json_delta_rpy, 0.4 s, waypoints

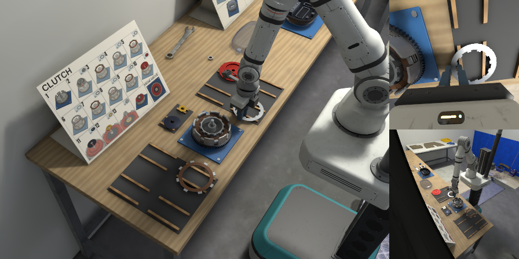R 429 108 21, 1 0 -100, -5 -100 0, 16. Base. Camera 42 1013 1118, 34 -53 -77, -83 -56 2

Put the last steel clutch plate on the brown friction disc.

{"arm": {"position": {"x": 3.1, "y": 18.9, "z": 58.9}, "rotation": {"roll": 0.1, "pitch": 0.1, "yaw": 5.3}, "grip": 0.00}, "base": {"forward": -0.2, "left": 0.0, "turn_left": 0.0}}
